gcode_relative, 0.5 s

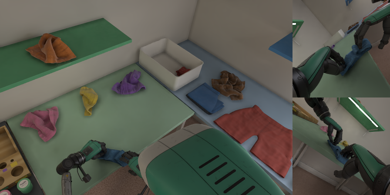R 390 -54 2, 61 5 -79, 79 6 62, 61, tips 15 9 124, 21 85 126, 4 85 126, -13 86 121, -28 87 110. L 508 2 20, 8 -50 -86, -15 85 -51, 0, tips 15 -39 124, 21 -53 125, 4 -53 125, -13 -49 122, -28 -50 109. Base. Camera 9 265 1015, 48 -50 -72, -65 -75 9

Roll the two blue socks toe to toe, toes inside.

T1 G91 G1 X-4.6 Y0.0 Z-4.0 A0.8 B-7.9 C-0.5 S60.5
T1 M100 (index) 0.0 0.7 -1.2
T1 M100 (middle) 1.0 -0.3 -0.6
T2 G91 G1 X-4.0 Y-1.7 Z0.1 A0.0 B0.0 C-0.7 S0.0
